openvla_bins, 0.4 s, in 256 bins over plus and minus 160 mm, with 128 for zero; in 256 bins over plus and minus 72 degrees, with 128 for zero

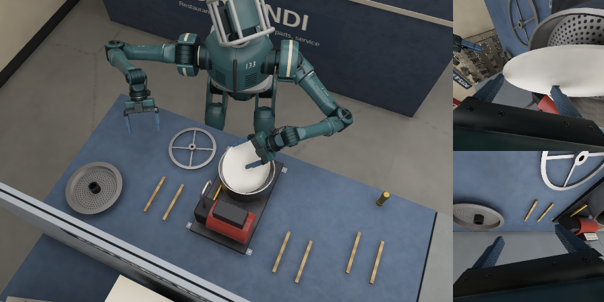R -331 -87 1551, 9 94 32, 100 -10 1, 104. L 60 17 1509, -83 33 45, 50 81 31, 96. Base. Camera 1509, -4 -48 -88

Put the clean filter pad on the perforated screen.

128 128 128 128 128 128 242 124 132 150 111 140 122 185 128 128 128
